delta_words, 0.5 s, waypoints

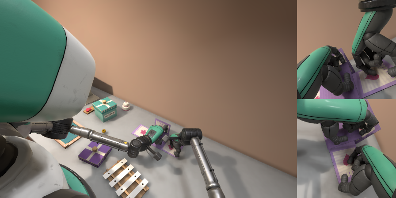R 167 626 474, 1 99 -13, -18 14 97, 17, tips 17 25 106, 17 70 109, 6 44 74, -10 41 66, -21 39 60. L 119 591 539, 50 75 43, -40 64 -65, 14, tips 17 -30 104, 16 -76 111, 6 -43 74, -10 -40 66, -21 -39 60. Base. Camera 628, 3 54 84, 100 -6 0

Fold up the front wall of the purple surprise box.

R down 10 tipnear 1 open 7t500500501i498513505m500500501r500500500l501500500 L left 1 down 11 tipaway 0 close 14t503480492i505525487m500500496r500500496l501500497 B500500500
